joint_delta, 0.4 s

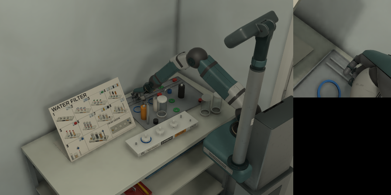R joints -12 54 87 2 12, 709 162 49, -1 12 -99, 100 5 0, 38, tips 15 10 114, 15 83 115, 6 43 74. Torso joints 691. Base. Camera -696 1084 1378, 65 -46 -61, -58 -81 -1

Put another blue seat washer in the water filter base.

R500509498493500501t500500501i500500500m500500500
